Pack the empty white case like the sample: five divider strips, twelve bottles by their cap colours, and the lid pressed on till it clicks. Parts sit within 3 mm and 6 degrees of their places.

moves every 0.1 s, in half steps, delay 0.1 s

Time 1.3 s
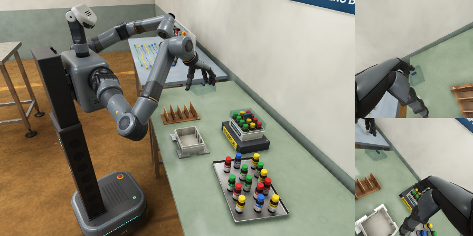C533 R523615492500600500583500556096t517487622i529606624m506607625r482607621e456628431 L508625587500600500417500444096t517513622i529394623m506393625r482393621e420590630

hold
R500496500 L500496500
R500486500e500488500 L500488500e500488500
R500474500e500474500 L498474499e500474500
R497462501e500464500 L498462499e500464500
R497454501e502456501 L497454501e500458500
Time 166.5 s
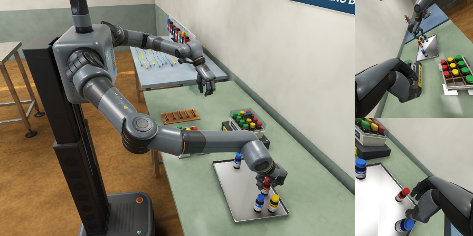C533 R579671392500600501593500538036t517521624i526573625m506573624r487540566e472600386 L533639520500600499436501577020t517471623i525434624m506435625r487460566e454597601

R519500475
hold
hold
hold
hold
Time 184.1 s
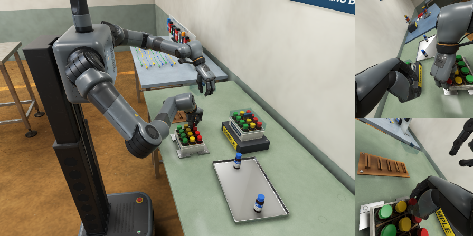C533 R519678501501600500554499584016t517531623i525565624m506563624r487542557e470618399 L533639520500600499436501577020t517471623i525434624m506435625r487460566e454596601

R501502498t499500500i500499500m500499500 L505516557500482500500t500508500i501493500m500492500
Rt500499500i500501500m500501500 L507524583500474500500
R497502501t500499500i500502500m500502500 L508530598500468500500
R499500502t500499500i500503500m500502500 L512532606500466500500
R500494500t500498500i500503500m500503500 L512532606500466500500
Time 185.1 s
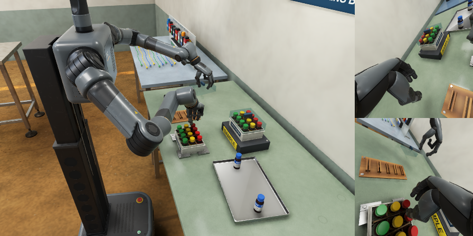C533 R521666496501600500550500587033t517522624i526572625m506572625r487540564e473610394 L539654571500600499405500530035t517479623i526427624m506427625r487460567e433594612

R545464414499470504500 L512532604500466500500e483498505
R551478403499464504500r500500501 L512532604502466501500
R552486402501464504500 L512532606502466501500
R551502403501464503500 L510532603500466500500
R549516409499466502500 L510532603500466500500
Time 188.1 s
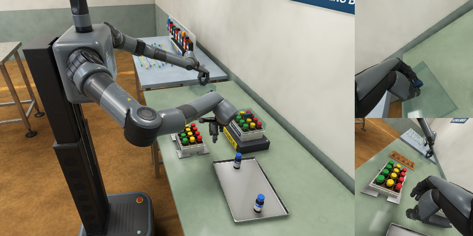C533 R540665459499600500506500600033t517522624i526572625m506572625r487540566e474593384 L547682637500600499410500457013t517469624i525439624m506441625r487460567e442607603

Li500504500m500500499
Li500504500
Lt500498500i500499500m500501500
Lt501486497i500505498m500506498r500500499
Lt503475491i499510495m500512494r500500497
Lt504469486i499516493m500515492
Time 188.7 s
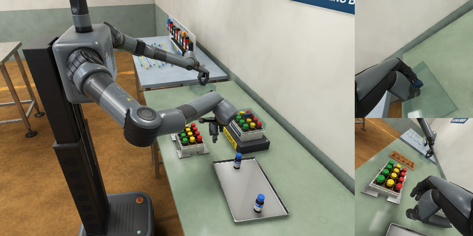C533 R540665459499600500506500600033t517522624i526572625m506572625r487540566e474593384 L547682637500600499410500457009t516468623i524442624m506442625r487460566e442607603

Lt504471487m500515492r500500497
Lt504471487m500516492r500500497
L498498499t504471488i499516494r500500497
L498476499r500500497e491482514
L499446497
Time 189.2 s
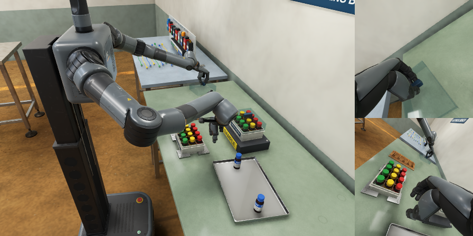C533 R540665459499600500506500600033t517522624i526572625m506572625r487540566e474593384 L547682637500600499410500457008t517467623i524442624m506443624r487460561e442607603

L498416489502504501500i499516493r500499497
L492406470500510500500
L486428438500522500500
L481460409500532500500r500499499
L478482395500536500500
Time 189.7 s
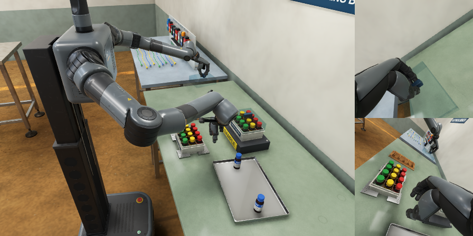C533 R540665459499600500506500600033t517522624i526572625m506572625r487540566e474593384 L544663627500600501405500468008t516467623i524443624m506443624r487459558e432596611

L476490392498536499500
L475492390497538501500e481478510
L475492390497538501500
L477492390500538500500
L477494390500538500500
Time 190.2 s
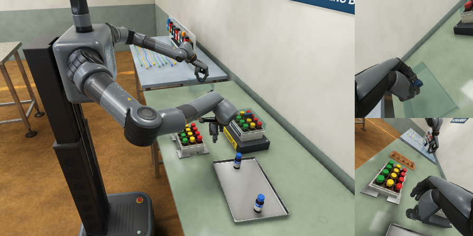C533 R540665459499600500506500600033t517522624i526572625m506572625r487540566e474593384 L538660598500600500400500502007t516467623i524443624m506443624r487458557e426592614

L477494390498538499500
L476494392497538501500
L476494392499538502500
L477492390500536500500
L477492390498536499500
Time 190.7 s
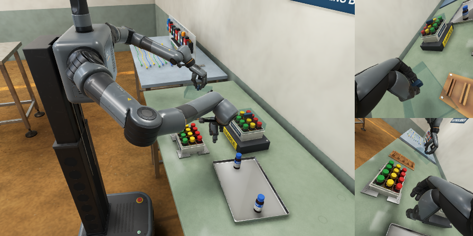C533 R540665459499600500506500600033t517522624i526572625m506572625r487540566e474593384 L532659571500600500406500533007t516467623i524443624m506443624r487458557e427593613

L476494392498538499500
L476492392498538499500
L476492392499536502500
L476492392499536502500
L476492392500538500500e547518476
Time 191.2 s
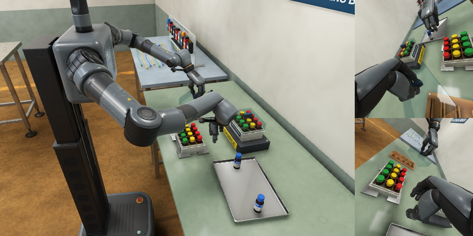C533 R540665459499600500506500600033t517522624i526572625m506572625r487540566e474593384 L524657539500600499425500566007t516467623i524443624m506443624r487458557e437599609

L476492392500536500500e550518473
L476492392500536500500
L476492392500536500500
L476494392498536499500
L476500394498536499500
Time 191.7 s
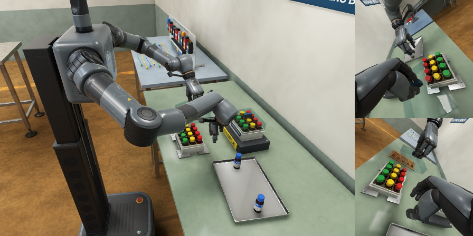C533 R540665459499600500506500600033t517522624i526572625m506572625r487540566e474593384 L518655509500600500452500588007t516467623i524443624m506443624r487458557e452605599

L476506398500536500500
L481512415500530500500
L487514440497520501500
L494510470498510499500
L496502492
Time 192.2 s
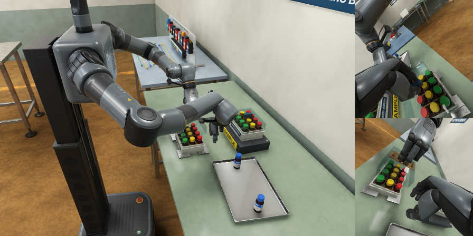C533 R540665459499600500506500600033t517522624i526572625m506572625r487540566e474593384 L513658487500600499477501597007t516467623i524443624m506443624r487458557e462609587

hold
hold
hold
hold
hold
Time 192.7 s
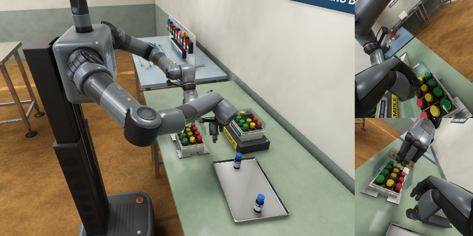C533 R540665459499600500506500600033t517522624i526572625m506572625r487540566e474593384 L512658487500600499477501597007t516467623i524443624m506443624r487458557e462609587

L500500500
hold
hold
L501514498499502504500
L501530498498506506500
L501540498
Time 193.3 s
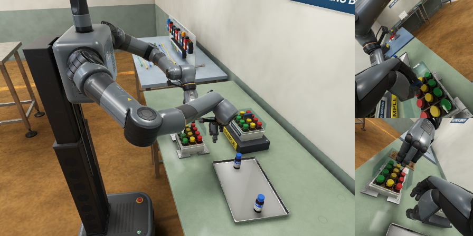C533 R540665459499600500506500600033t517522624i526572625m506572625r487540566e474593384 L512660487499600499478501598007t516467623i524443624m506443624r487458557e462610586

L500540500
L500534500
L500524500500500500500
L500520500
L500518500
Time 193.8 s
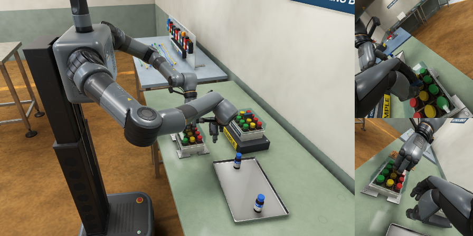C533 R540665459499600500506500600033t517522624i526572625m506572625r487540566e474593384 L513668486497600498480501598007t516467623i524443624m506443624r487458557e461612585

L500512500
hold
hold
L500508500
L500514500
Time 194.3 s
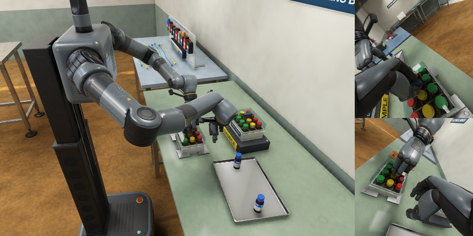C533 R540665459499600500506500600033t517522624i526572625m506572625r487540566e474593384 L513671486498600498480501598007t516467623i524443624m506443624r487458557e461613584

L499522502
L499528502
L500530500
L500532500
hold
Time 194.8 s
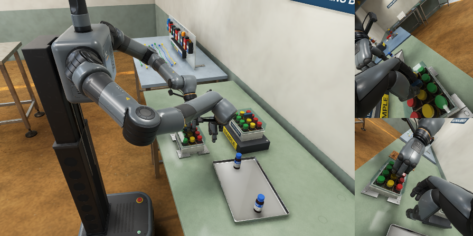C533 R539665459499600500506500600033t517522624i526572625m506572625r487540566e474593384 L513671487498600499480501598007t517467623i524443624m506443624r487458557e461613584

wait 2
L499522502
L499510502
L500502500
L500496500
L500494500
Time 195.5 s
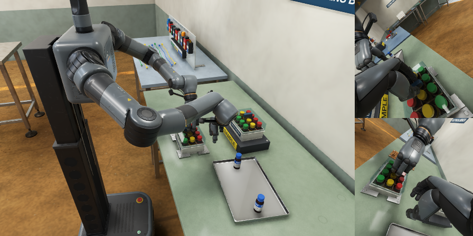C533 R540665459499600500506500600033t517522624i526572625m506572625r487540566e474594384 L513671487497600499480501598007t516467623i524443624m506443624r487458557e461613584

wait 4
L498498499t502484495i499508498m500508497
L500500500t499500500i500501500m500501500
L500502500t500501500i500499500m500499500
Lt500501499i500499499m500499499
Lt500501499i500498499m500498499
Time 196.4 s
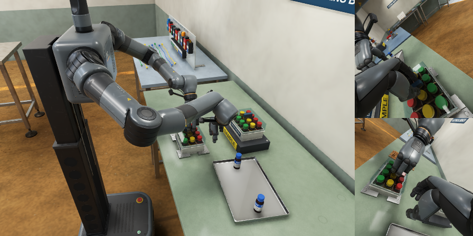C533 R540665459499600500506500600033t517522624i526572625m506572625r487540566e474593384 L513671486498600498480501598011t516470624i525441625m506442625r487458557e461613584

L499498502t500502500i500497500m500497500
L497478501t500508500i501491500m500490500r500501504
L497456501500498500500t500513500i501486500m500486500r500502506
L487442506500492500500t500512500i501485500m500485500r500502506
L474438514500484500500r500501505
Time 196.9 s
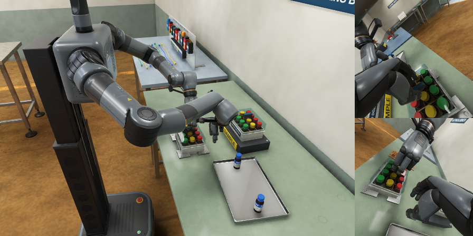C533 R540665459499600500506500600033t517522624i526572625m506572625r487540566e474593384 L512665487498600498478501598033t516480623i526429624m506429624r487459562e461612585

L458444523501474498500r500500504
L450452529503468499500
L447456530503466499500
L450458529503468499500
L460466522503474499500
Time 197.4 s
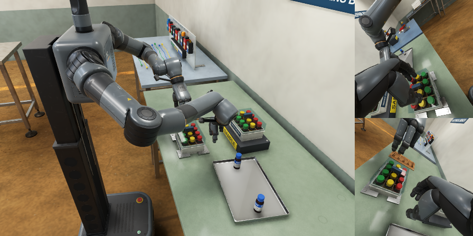C533 R540665459499600500506500600033t517522624i526572625m506572625r487540566e474593384 L499649495500600499451501587046t516485623i526422624m506422624r487460566e449610597

L471478515502480501500
L485488507
L495496502500498500500
L500500500
L500500500500500500500
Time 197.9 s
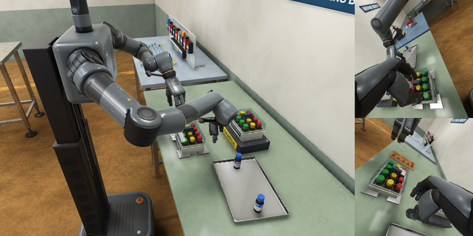C533 R540665459499600500506500600033t517522624i526572625m506572625r487540566e474593384 L495646497500600500443500582046t516485623i526422624m506422624r487460566e446610599

L500500500
hold
hold
hold
hold
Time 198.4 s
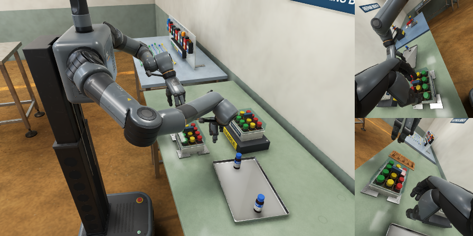C533 R540665459499600500506500600033t517522624i526572625m506572625r487540566e474593384 L495646497500600500443500582046t516485623i526422624m506422624r487460566e446610599

hold
hold
hold
hold
hold
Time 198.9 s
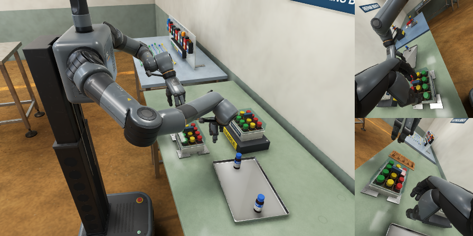C533 R540665459499600500506500600033t517522624i526572625m506572625r487540566e474593384 L495646497500600500443500582046t516485623i526422624m506422624r487460566e446610599

done
